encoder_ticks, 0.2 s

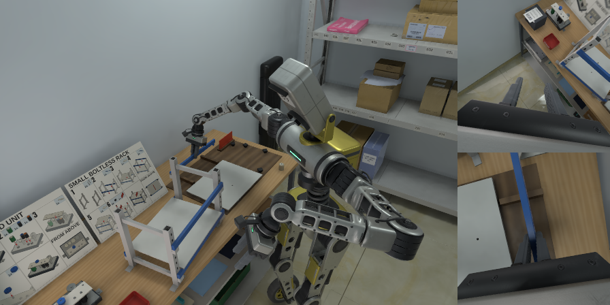R joints 90 93 -123 61 -51 56 -79, 309 -653 900, 29 17 -94, 52 -85 1, 12. L joints 127 69 -111 112 -85 68 23, 484 282 1181, 51 -19 -84, -34 -94 1, 45. Torso joints 482. Base. Camera 745 843 1943, -33 -76 -55, -91 42 -3
3076,3104,652,2738,1469,2686,1147,12,3499,2836,789,3317,1082,2823,2310,45,482,0,0,2048

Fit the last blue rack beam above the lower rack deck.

3096,3139,713,2832,1353,2680,1242,0,3498,2837,789,3317,1082,2822,2309,45,483,0,0,2048
